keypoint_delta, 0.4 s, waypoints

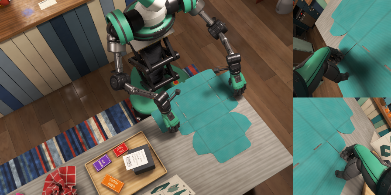R -1 1514 586, -16 98 10, 60 18 -78, 47, tips 15 16 125, 21 78 126, 4 78 126, -12 78 122, -28 80 109. L 360 1514 787, 1 98 18, -34 -17 92, 49, tips 15 -16 125, 21 -82 125, 4 -78 126, -12 -78 122, -27 -80 109. Base. Camera 2395, -8 89 44, 100 9 0

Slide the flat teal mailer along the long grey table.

R494508513499498502493500510t500500500i501496500m500500500r500500500l500500500 L491510510500497504495500515t500500500i503507500m500505499r500500500 B500500500
